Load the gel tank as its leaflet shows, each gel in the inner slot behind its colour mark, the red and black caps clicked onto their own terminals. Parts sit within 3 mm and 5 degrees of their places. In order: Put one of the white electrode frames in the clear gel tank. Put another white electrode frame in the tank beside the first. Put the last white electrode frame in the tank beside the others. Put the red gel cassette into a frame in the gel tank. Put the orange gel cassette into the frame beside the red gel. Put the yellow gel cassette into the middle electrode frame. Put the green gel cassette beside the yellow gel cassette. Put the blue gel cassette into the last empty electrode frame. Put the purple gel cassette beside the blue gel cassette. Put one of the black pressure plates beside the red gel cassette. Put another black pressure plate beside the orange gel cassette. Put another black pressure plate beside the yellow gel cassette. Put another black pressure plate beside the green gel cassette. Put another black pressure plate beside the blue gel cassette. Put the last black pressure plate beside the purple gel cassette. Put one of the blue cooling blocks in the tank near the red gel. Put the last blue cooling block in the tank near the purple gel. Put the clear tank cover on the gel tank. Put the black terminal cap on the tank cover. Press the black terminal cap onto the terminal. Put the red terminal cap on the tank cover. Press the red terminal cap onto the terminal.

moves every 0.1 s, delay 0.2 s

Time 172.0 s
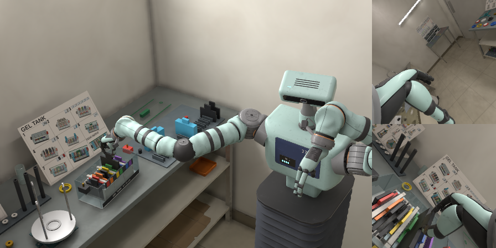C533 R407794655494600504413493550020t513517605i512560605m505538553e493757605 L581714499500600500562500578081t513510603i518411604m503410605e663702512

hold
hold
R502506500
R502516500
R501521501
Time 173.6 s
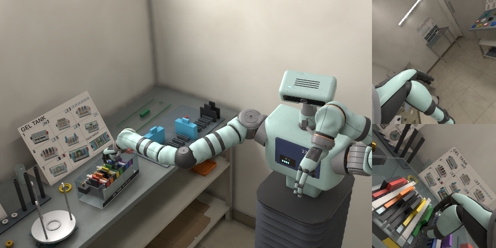C533 R407810654494600504413493549023t512514605i512563605m505538553e494767606 L581714499500600500562500578081t513510603i518411604m503410605e663702512

Rm500499506
Rm500500505
hold
R501494500
R501481500
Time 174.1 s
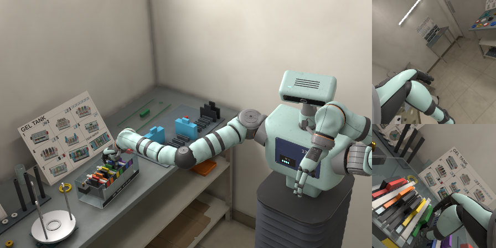C533 R407810655494600504413493550028t512511605i512567605m505536560e494767606 L581714499500600500562500578081t513510603i518411604m503410605e663702512

R503467501
R505456503
R511454509
R523466522e500476497
R533481533
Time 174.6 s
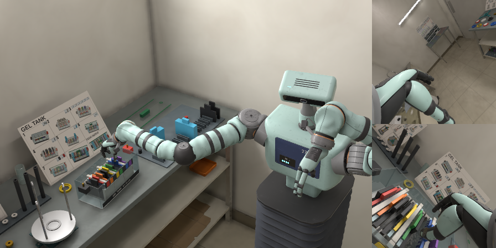C533 R408797655494600504413493549028t512511605i512567605m505537562e494759605 L581714499500600500562500578081t513510603i518411604m503410605e663702512

R537490537500501500500
R538493538
R538495539500501500500
R538495538500502500500
R539495538
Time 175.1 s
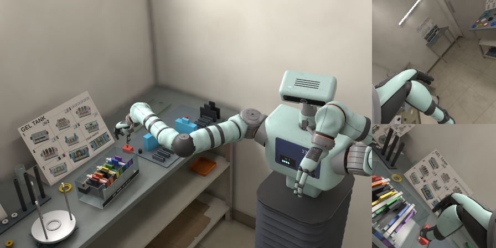C533 R422787670493600503414492550028t512511605i512567605m505537562e493750605 L581714499500600500562500578081t513510603i518411604m503410605e663702512

R539495538
R538494538501501499500
R538494538
R538495538500502500500
R538495538
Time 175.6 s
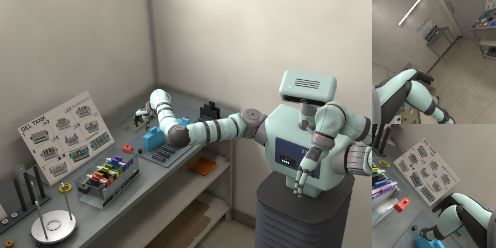C533 R444785695493600504415492552028t512511605i512567605m505537562e489746615 L581714499500600500562500578081t513510603i518411604m503410605e663702512

R538494538
R538494538500501500500
R539494538500502500500
R539494538
R538495537
